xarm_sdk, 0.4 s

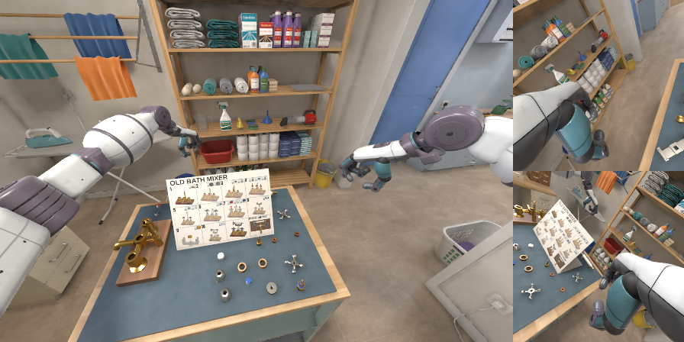R 483 -418 342, 0 0 -100, 87 50 0, 14, tips 24 35 133, 26 83 135, 9 55 93. L 939 167 258, 0 0 -100, -82 57 1, 16, tips 25 -32 134, 25 -84 135, 8 -55 93. Base. Camera 127 -18 706, 79 -15 -59, -18 -98 0
right.set_servo_cartesian([482.7, -417.8, 342.0, -180.0, -0.2, 119.7])
right.set_gripper_position(98)
right.move_thumb(24.2, 34.5, 133.5)
right.move_index(25.6, 82.6, 135.3)
right.move_middle(8.9, 54.6, 92.8)
left.set_servo_cartesian([938.5, 167.3, 258.3, 179.7, 0.0, -124.5])
left.set_gripper_position(118)
left.move_thumb(24.6, -32.3, 133.8)
left.move_index(25.4, -83.9, 135.4)
left.move_middle(8.5, -54.6, 92.7)
base.move(0.0, 0.0, 0.0)

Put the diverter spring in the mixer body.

right.set_servo_cartesian([482.0, -416.5, 343.5, -180.0, -0.1, 119.7])
right.set_gripper_position(100)
right.move_thumb(24.4, 34.4, 132.7)
right.move_index(25.5, 82.8, 135.4)
right.move_middle(8.9, 54.7, 92.3)
left.set_servo_cartesian([896.8, 228.9, 210.1, 179.9, -0.3, -120.9])
left.move_thumb(24.7, -32.4, 133.8)
left.move_index(25.1, -84.3, 135.3)
left.move_middle(8.5, -54.7, 92.5)
base.move(0.0, 0.1, 0.0)
